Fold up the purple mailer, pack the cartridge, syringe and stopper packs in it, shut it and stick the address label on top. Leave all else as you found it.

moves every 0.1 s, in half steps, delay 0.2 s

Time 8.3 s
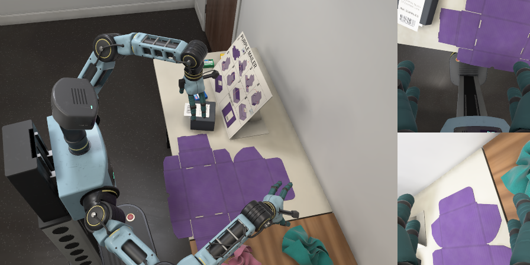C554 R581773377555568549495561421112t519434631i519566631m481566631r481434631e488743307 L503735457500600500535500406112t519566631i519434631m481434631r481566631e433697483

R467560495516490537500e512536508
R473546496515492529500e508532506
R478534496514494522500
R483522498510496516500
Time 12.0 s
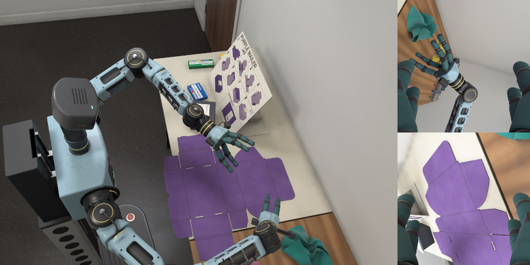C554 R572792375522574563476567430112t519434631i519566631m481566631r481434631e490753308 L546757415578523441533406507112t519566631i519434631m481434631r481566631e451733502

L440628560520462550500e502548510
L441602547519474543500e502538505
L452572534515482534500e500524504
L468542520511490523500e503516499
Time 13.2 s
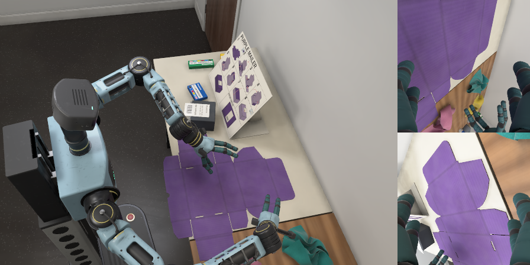C554 R572792375522574563476567430112t519434631i519566631m481566631r481434631e490753308 L534792433574565480567427513112t519566631i519434631m481434631r481566631e451746507

R524526510t500511500i500489500m500489500r500511500 L537530489t500489500i500511500m500511500r500489500
R538540514t500511500i500489500m500489500r500511500 L555544482t500489500i500511500m500511500r500489500
R547552518t500511500i500489500m500489500r500511500 L569558478t500489500i500511500m500511500r500489500
R552558521t500511500i500489500m500489500r500511500 L577562475t500489500i500511500m500511500r500489500
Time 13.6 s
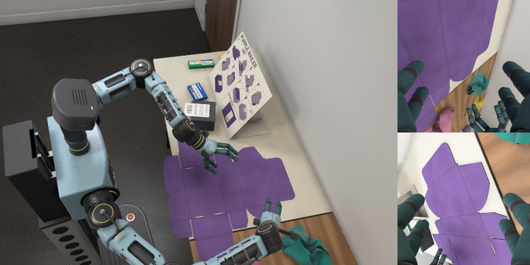C554 R576795376522574563476567430087t519449631i519552631m481552631r481448631e493754312 L539796431573565480568427513087t519551631i519448631m481448631r481552631e454749503

R552558521t500511500i500489500m500489500r500511500 L577564475t500489500i500511500m500511500r500489500
R548554519t500511500i500489500m500489500r500511500 L572562475t500489500i500511500m500511500r500489500
R540544515t500511500i500489500m500489500r500511500 L559550480t500489500i500511500m500511500r500489500
R528532511t500505500i500489500m500489500r500511500 L543536485t500488500i500512500m500512500r500488500
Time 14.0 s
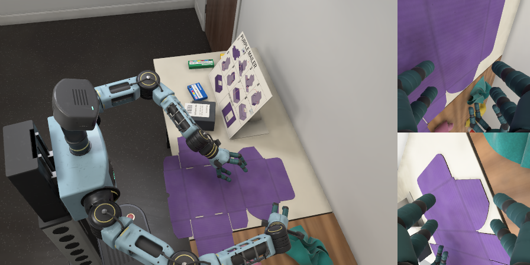C554 R584804379521574564476567430064t519461631i519541632m481541632r481459632e498757319 L551805427573565480568428512064t519539631i519459631m481459631r481541632e458754495

R516518508t500505500i500495500m500495500r500505500 L524518492t500488500i500512500m500512500r500488500
Rt500503500i500495500m500495500r500505500 Lt500487500i500512500m500512500r500488500
Rt500508499i500490498m500490498r500510498 Lt500487499i500513499m500513499r500487499
Rt500502499i500497499m500497499r500502499 Lt500489499i500513499m500513499r500487499
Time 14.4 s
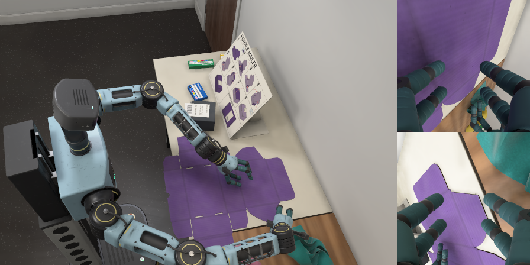C554 R589809381521574564476567430045t519470631i519531632m481531632r481469632e502760328 L558811425573565480568427513036t519524632i519472632m481472632r481528632e462758486

L497500501t500494500i500512500m500512500r500489500
Rt500498500 Lt500496500i500505500m500505500r500495500
Lt500500501i500502500m500502500r500498500
Lt500494498i500507497m500507497r500492497
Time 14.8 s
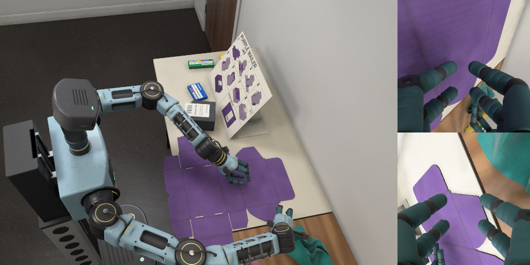C554 R589810381522574563476567430038t519473631i519527631m481527631r481473631e502761329 L559812425574565480567427513011t519513631i519486631m481486631r481514631e462759486

L495498502t500499500i500502500m500502500r500498500
Lt500495498i500507498m500507498r500493498
Lt500502501i500499501m500499501r500501501
hold
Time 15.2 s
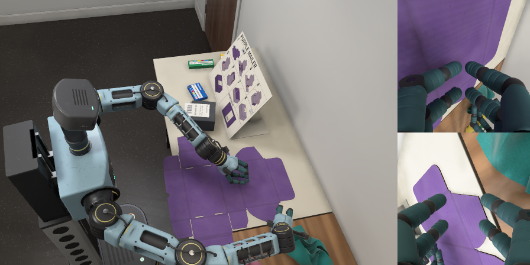C554 R589810381522574563476567430039t519472631i519528631m481528631r481472631e502761329 L558812425574565480567427513003t519509630i519490630m481490630r481510630e462759486

Lr500503501
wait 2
R495502502 L496504500
R496506503 L496512500
R496516505 L496524500
R494524508e503506512 L497532501499500497500
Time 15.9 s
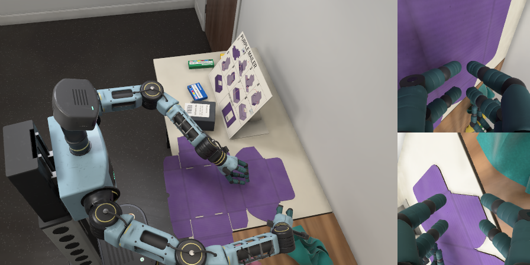C554 R589810381522574563476567430039t519472631i519528631m481528631r481472631e502761329 L558812425574564480567427513005t519511631i519490631m481490631r481511631e462759486

R492526507 L497534501
R492524507 L497528501
R493516505 L496520500
R496508505 L497512501
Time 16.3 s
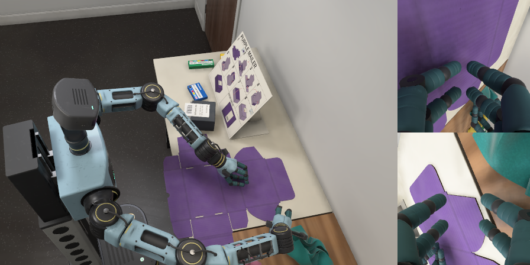C554 R589813382522574563476567430039t519472631i519528631m481528631r481472631e502762329 L558816425574564480567427513005t519511631i519490631m481490631r481511631e462761485

hold
Li500497501
Li500495502
hold
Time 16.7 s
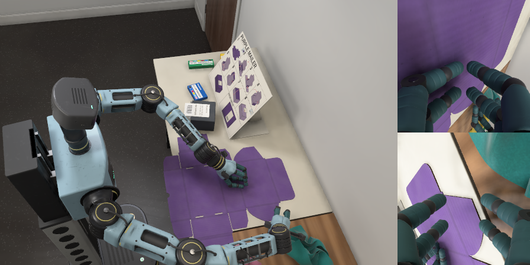C554 R589815382522574563476567430039t519472631i519528631m481528631r481472631e502762330 L558819425574564480566426513003t519511631i519492630m481490631r481511631e462763485

Li500493503
hold
L498504504i500492503
L498510504i500491503
L498514504i500491504
L499516502i500489504
L501516503i500487505
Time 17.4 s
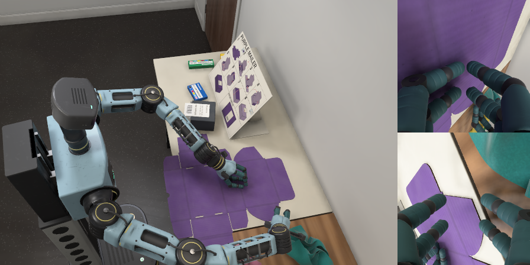C554 R588816382522574563476567430039t519472631i519528631m481528631r481472631e503762330 L558819424574564480566426513001t519511631i519494629m481490631r481511631e462763485

Li500485505
Li500483505
L503514504i500481506
L503514504498498499500i500480506
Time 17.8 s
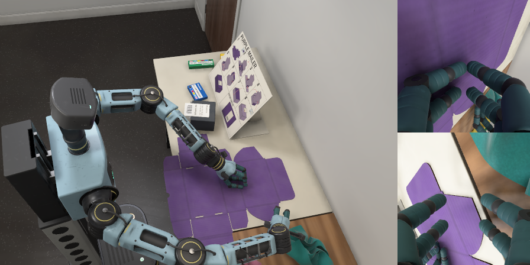C554 R588815382522574563476567430039t519472631i519528631m481528631r481472631e503763330 L558820424574564480567427512000t519511631i519496629m481490631r481511631e462763484

Li500478506
Li500477506
Li500475506
R500504504 L503518504i500474506
R501510507 L503520504i500473506
R501514512 L501522503i500471506
R501514516 Li500470506
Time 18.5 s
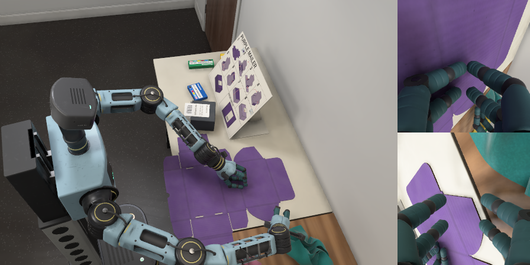C554 R588815382522574563476567430039t519472631i519528631m481528631r481472631e503763330 L558820424574564480567427512000t519511631i519496629m481490631r481511631e462763484

R501510521 Li500468506
R501506525 L503522504i500467507
R502504523i500501501m500501501 Li500465506
R500502522 Li500463506
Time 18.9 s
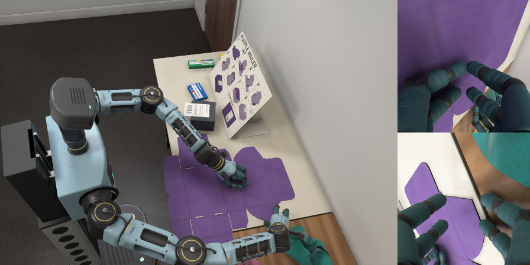C554 R588817384522574563476567430039t519472631i519527630m481527630r481472631e503764332 L558820424574565480567427512000t519511631i519496629m481490631r481511631e462763484

Li500462506
R499502520 Li500461506
R500498518 Li500459506
R498490517m500497501 Li500458506
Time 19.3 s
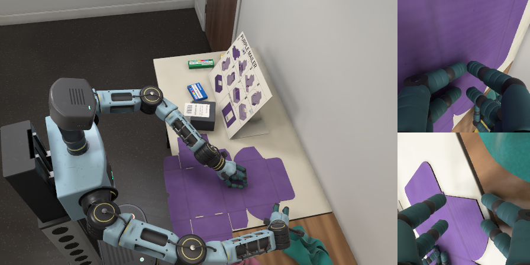C554 R588817386522575563476566429040t519472631i519528631m481530631r481472631e504763333 L558820424574565481567427511000t519511631i519496629m481490631r481511631e462763484

R498480519m500495501 Li500456506
R496470522m500492500 Li500455505
R495458529m500488499 Li500453505
R494452539m500484499 Li500452505
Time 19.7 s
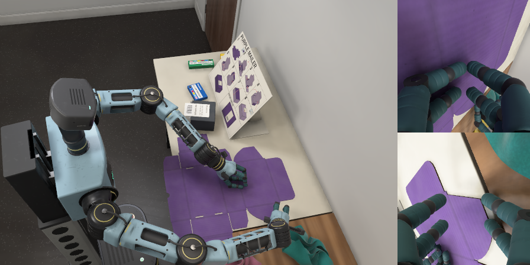C554 R588815387522575562476566429040t519472631i519528631m481537632r481472631e504762333 L558820424574565481567427511000t519511631i519496629m481490631r481511631e462763484

R491454556m500481498 Li500451504
R488458565m500478497 L501524503i500450504
R493466541m500479497 Li500450504
R502472492m500498499 Li500450504
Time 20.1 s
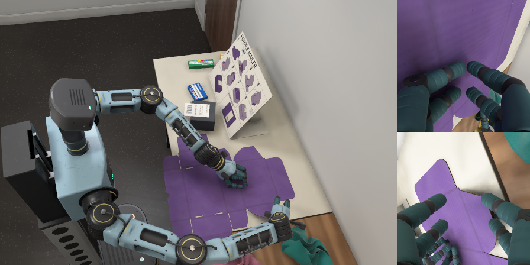C554 R588808390522575562477566428040t519472631i519528631m481539632r481472631e504759333 L558820425574565482567427511000t519511631i519494629m481490631r481511631e462763484

R506486456501498498500m500506501
R502502445499492493500e488494470
R490518453496482485500m500505501e485502462 L502522501
R479526465496474476500
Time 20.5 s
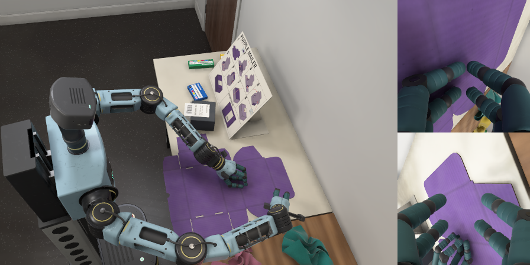C554 R587803393522574563476567429040t519472631i519528631m481523630r481472631e504758332 L558820425574564481567426512001t519511631i519494629m481490631r481511631e462763484

R469530476494466471500
R467530482493464470500
R471526486494470475500
R478520489496476480500
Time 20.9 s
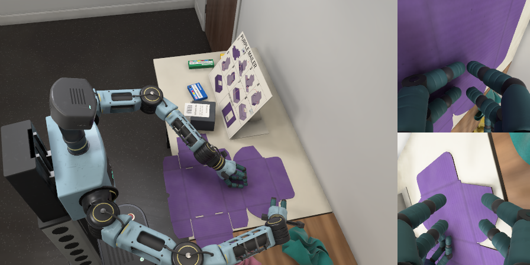C554 R584806386523573564493567426040t519472631i519528631m481527631r481472631e501759325 L558820425574564481567426512001t519511631i519494629m481490631r481511631e462763484

R487512494
hold
hold
hold
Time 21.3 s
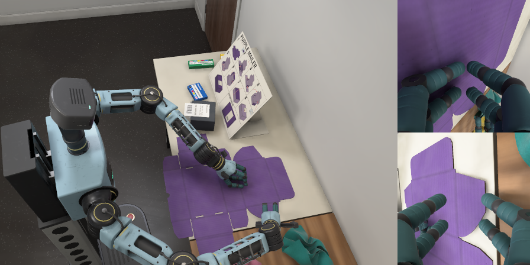C554 R580810384523572566513565425040t519472631i519528631m481527631r481472631e498761319 L558820425574564481566426512001t519511631i519494629m481490631r481511631e462763484

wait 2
R502504501
R504506502
hold
R504504502
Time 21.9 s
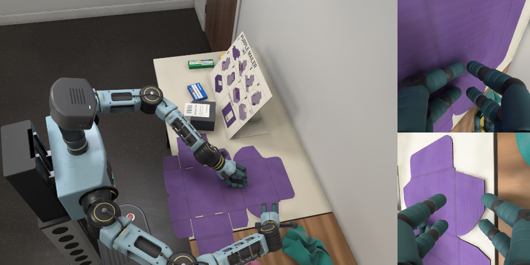C554 R580810384522572566514565425040t519472631i519528631m481527631r481472631e498761319 L558820425574564481566426512001t519511631i519494629m481490631r481511631e462763484

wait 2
R504502502499502502500
R513508500500510509500
R525514499502520519500
R538524499505534531500
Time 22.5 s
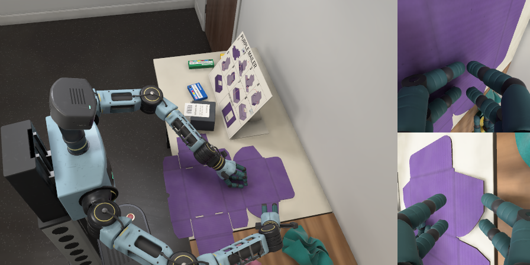C554 R580811384522572566514565425040t519472631i519528631m481527631r481472631e498761320 L558820425574564481566426512001t519511631i519494629m481490631r481511631e462763484

R547530500508542539500
R540532504506538534500
R527530509504526524500
R514522513501514512500
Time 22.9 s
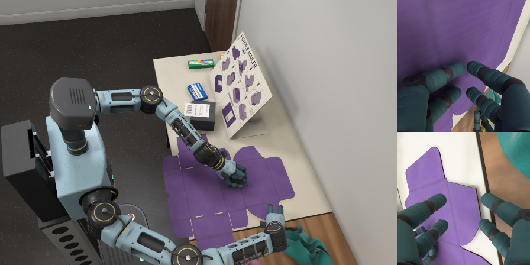C554 R585814384522574564493567426040t519472631i519528631m481527631r481472631e501762327 L558820425574564481566426512001t519511631i519494629m481490631r481511631e462763484

R506514519
R503508521
R501506525
R500506522i500501500m500501500
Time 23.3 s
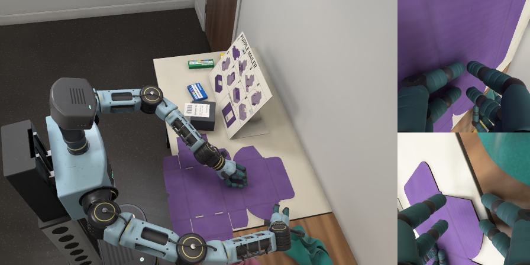C554 R589817386521575563477567429039t519472631i519527631m481527631r481472631e504764335 L558819425574564481566426512001t519511631i519494629m481490631r481511631e462763484

R499506524
R500506522 L501524498
R499504520
R500498518
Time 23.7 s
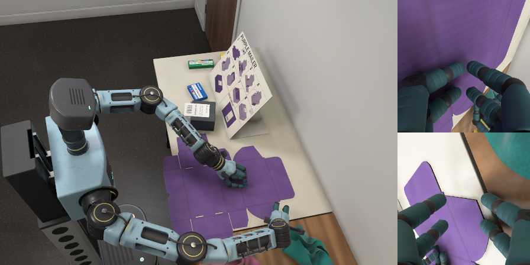C554 R589817387521575562477566429040t519472631i519528631m481529630r481472631e504764335 L558820425574564481566426512001t519511631i519494629m481490631r481511631e462763484

R498492517m500496501
R497480521
R496470522m500492501
R493460532504502502500m500489500
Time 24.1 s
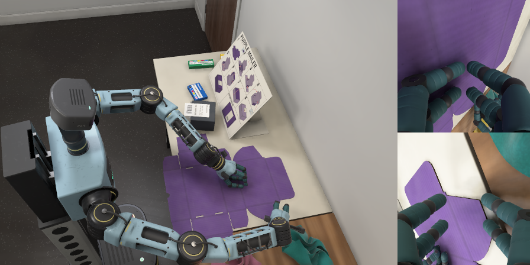C554 R589816388521575562478566428040t519472631i519528631m481534631r481472631e504763336 L558820425574564482567426511001t519511631i519494629m481490631r481511631e462763484

R490454544m500485499
R487456558m500482499e502476501
R485462564m500478498
R489470541m500475497
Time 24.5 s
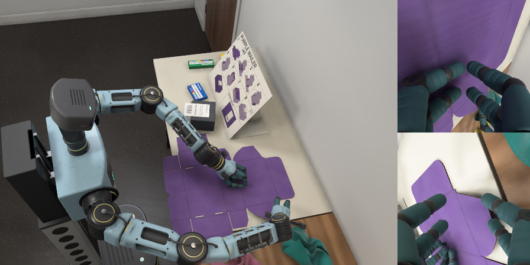C554 R589810390522576562478565428040t519472631i519528631m481540632r481472631e504760334 L558820425574564482567426511001t519511631i519494629m481490631r481511631e462763484

R496478507m500474497
R503498475505498498500m500478497
R506508452504494493500
R493518450501482485500m500501500
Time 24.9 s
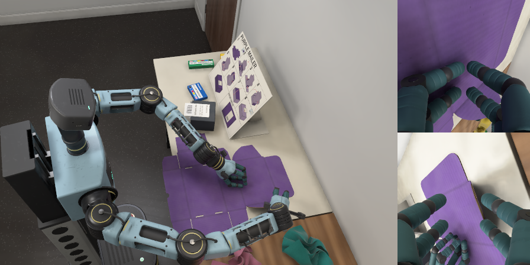C554 R587804395521576561478565427040t519472631i519528631m481525631r481472631e505757335 L557819425575564482566426512002t519511631i519493629m481490631r481511631e462763484

R480526464498474477500m500511502
R472528475496466471500m500513502
R467530482494466471500
R472526484495470473500m500506501
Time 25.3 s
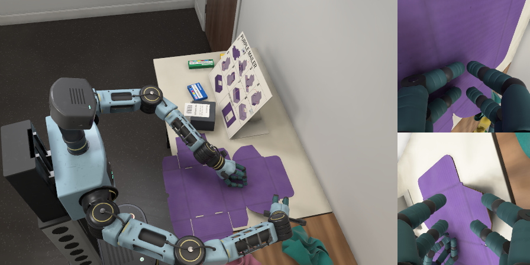C554 R586805389522574564488567426040t519472631i519528631m481518630r481472631e503759329 L558819425574564482567426512002t519511631i519493629m481490631r481511631e462763484

R478522487496476480500
R488514492497486488500
hold
R500504500
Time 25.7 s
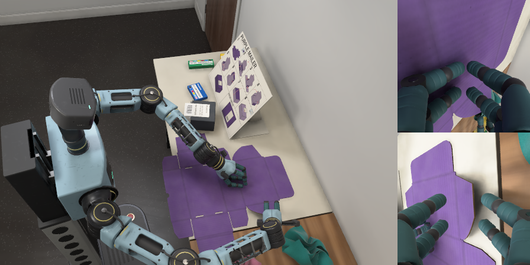C554 R581809386522572565512565425040t519472631i519528631m481527631r481472631e499761321 L558819425574564482567426512002t519511631i519493629m481490631r481511631e462763484

hold
hold
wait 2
L503502499497500501500
L504500497496500500500
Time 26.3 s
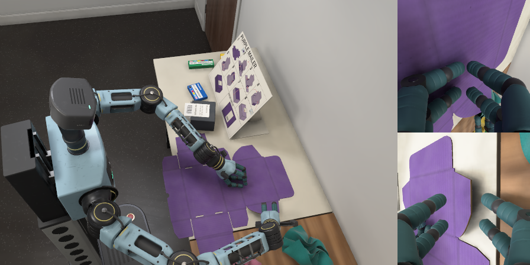C554 R580810385522572566516564424040t519472631i519528631m481528631r481472631e498761320 L558819425574564482567426512002t519511631i519493629m481490631r481511631e462763484

L502484496
L498470495
L495446496i500459502
L493430501i500467501
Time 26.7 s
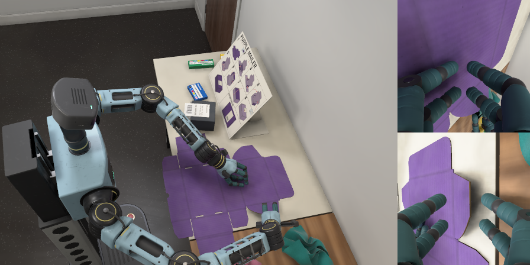C554 R581811385522572565515564424040t519472631i519528631m481528631r481472631e498761320 L558817425574564481567426512012t519511631i519483632m481489631r481511631e462762484

L475428501i500480500
L448434497500498500500i500504501
L410458492503494499500i500531499
L377480487505492498500i500536497
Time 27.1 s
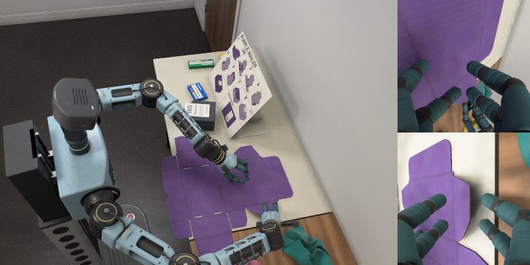C554 R581811385522572566515564425040t519472631i519528631m481528631r481472631e498761320 L557807425574564481567427513045t519511631i519450634m481489631r481511631e462757487

L356496485505490498500i500529496
L348504484507490499500
L345506485506488501500
L348510484506488501500i500503499
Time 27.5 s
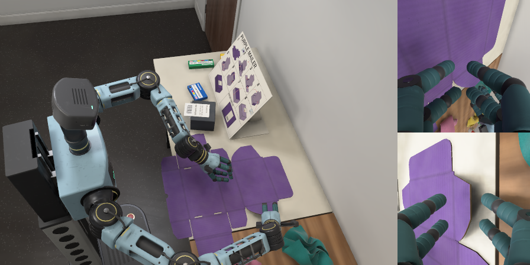C554 R581810385522572566515564425040t519472631i519528631m481528631r481472631e498761320 L537803423576564486565426514011t519511631i519484633m481489631r481511631e458754495

L367518486506490501500e502502496
L392530489504492500500
L430548493
L462564495
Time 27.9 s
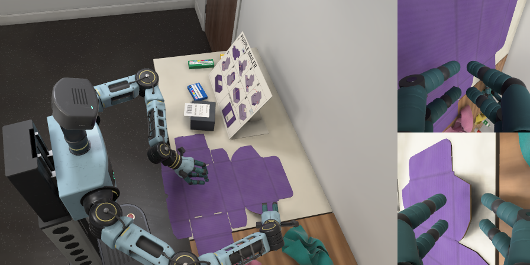C554 R581810385522572566515564425040t519472631i519528631m481528631r481472631e498761320 L514805420577564492564425515007t519511631i519488631m481489631r481511631e457754498

L486568497
L494562499502500501500
L496550500
L496540500
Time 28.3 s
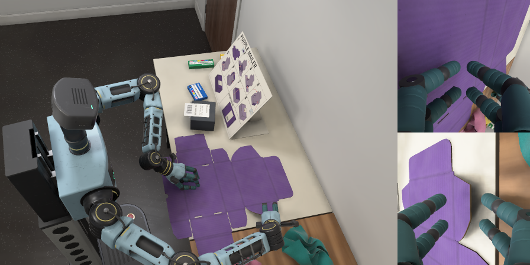C554 R581811385522572566515564425040t519472631i519528631m481528631r481472631e498761320 L508815419577564494564425516007t519511631i519488631m481489631r481511631e458758496

L497530501
L499524502
L501522503i500493502
Li500490503
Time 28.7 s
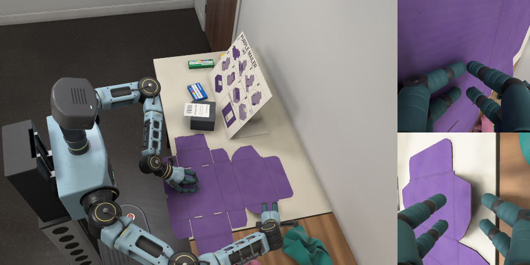C554 R580810385522572566515564425040t519472631i519528631m481528631r481472631e498761320 L507820419576564495564425515000t519511631i519495629m481490631r481511631e458762495

Li500488503m500498501
Li500486504m500497501
Li500484504
Li500482504m500496501
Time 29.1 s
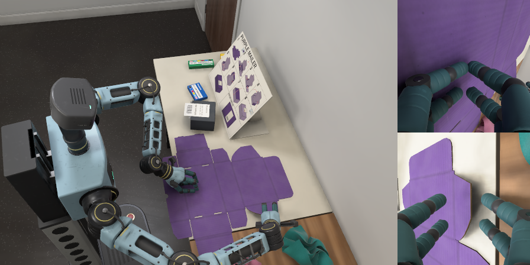C554 R580810385522572566515564425040t519472631i519528631m481528631r481472631e498761320 L507821419575566495566426514000t519512631i519497629m481492630r481511631e458762494

R499500502t500504501i500495500m500494500r500504501 Li500480505m500495502
R499502506 Li500478505
R497504512t500505500i500495500r500504500 Li500477505m500494502
R495508520500498500500t500506500i500494500m500494500r500505500 Li500475505
R493512523t500506500i500495500m500494500r500506500 Li500474505m500494502
R491514527t500506500i500495500m500494500 Li500473505m500494503
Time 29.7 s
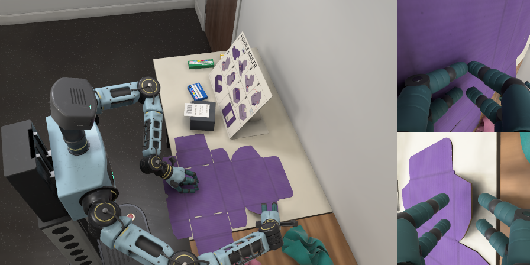C554 R580811386522572566515564425032t519476632i519524631m481523631r481475631e498761320 L507820419575566495566426514000t519512631i519497629m481491630r481511631e458762494

R490514529t500506500i500494500m500494500r500505500 Li500471505m500493503
R490514531t500506500i500495500m500494500r500505500 Li500470505
R491516533502498501500t500506500i500495500r500505500 Li500469505
R491516533t500506500i500494500m500499500r500505500 Li500468505
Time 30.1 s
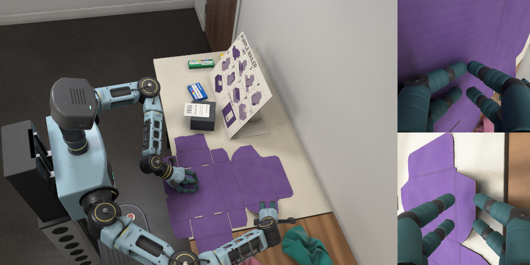C554 R579813389522572566516564425019t519483631i519518631m481519632r481481631e499762321 L508820419575566495566426514000t519511631i519496629m481490631r481511631e458761494

R491514527t500506500i500499500r500505500 Li500467505m500493502
R493508519t500506500m500503500r500505500 Li500465505m500492502
R497504512t500505500r500505500 Li500464505
Rr500505500 Li500463505
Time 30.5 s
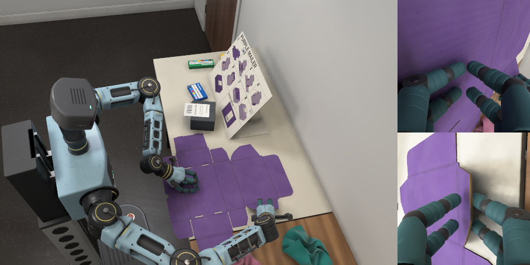C554 R578815394521572566516564425007t519490632i519514632m481516632r481486631e499763323 L508820419575566495566426514000t519511631i519495629m481490631r481511631e458761494

Rr500505500 Li500462505
R499500502r500505500 Li500461505
Rt500503498i500494498m500494498r500503498 Li500460505
Rt500506497i500489496m500489496r500507496 Li500459505
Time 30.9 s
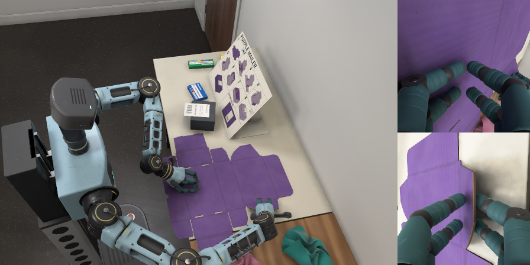C554 R577816395521572566516564425004t519495632i519516632m481517632r481492631e499764323 L508820419576565495565426514001t519511631i519494629m481489631r481511631e458761494

Rt500509495i500485494m500485494r500510494 Li500458505
Rt500507497 Li500457505
Rm500491497 Li500455505
R497498501m500492497 Li500454504
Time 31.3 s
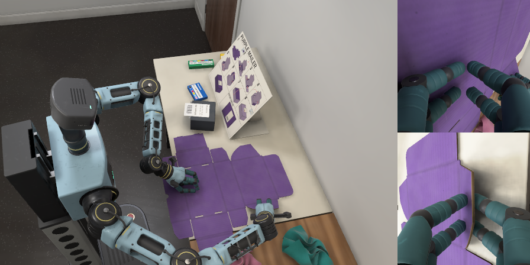C554 R577816395521572566516564425000t519498630i519513631m481511630r481496629e499764323 L508820419576565495565425514002t519511631i519494629m481489631r481511631e458761494

Li500453504
Li500452504m500493503
hold
Li500451504
hold
Lm500493502
R496494500501498498500
R491486500504496493500
R486472497508492484500
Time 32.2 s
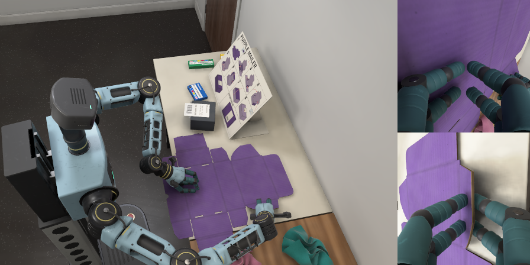C554 R577816395521572566517564425000t519498630i519513631m481511630r481496629e499763323 L508820419576565495565425514002t519511631i519493629m481489631r481511631e458761494

R482460496511488477500
R477450493516484472500
R471446490518480469500m500490496r500506497
R462440486520474463500
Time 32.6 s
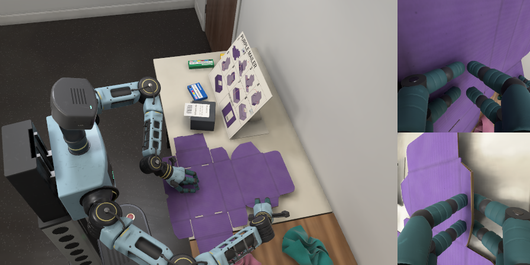C554 R575811395525567570526566429000t519498630i519513630m481512630r481497629e497763319 L508820419576565495565425514002t519511631i519493629m481489631r481511631e458761494

R453434482524466456500
R444432477526456451500
R437434474528448447500
R434444475526442446500
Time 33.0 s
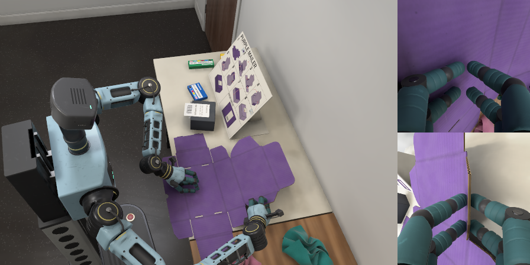C554 R568800392526550583554564445000t519498630i519512630m481512630r481497629e489764308 L508820419576565495565425514002t519511631i519493629m481489631r481511631e458761494

R434452475525440443500 Lm500493501
R435460477521438443500
R437466478519438443500
R440474482517438442500t500507496i500489496m500494497r500510495e501522507 Lm500494502
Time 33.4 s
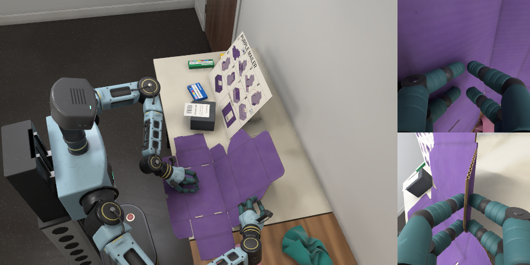C554 R559792389512534593581550471000t519498630i519512630m481510630r481495630e484765304 L508820419576565495565425514002t519511631i519493629m481489631r481511631e458761494

R443480485515438441500e508526515
R444484488511438441500m500497498r500514493
R443486490509438440500m500498499r500513493
R441490493507438439500
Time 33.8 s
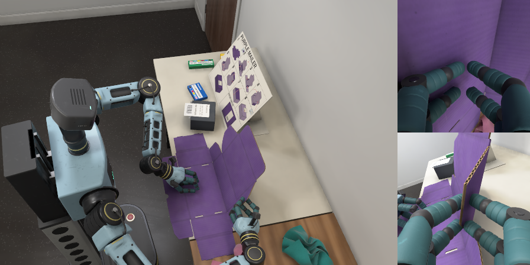C554 R549788385490524597598521505000t519498630i519513630m481507628r481492632e483768303 L508820419576565496564425514002t519511631i519494629m481489631r481511631e458761494

R440494495504438437500
R438498499500438436500r500515492 Li500450504
R437502501497440434500i500489497m500496498
R436506504493442432500
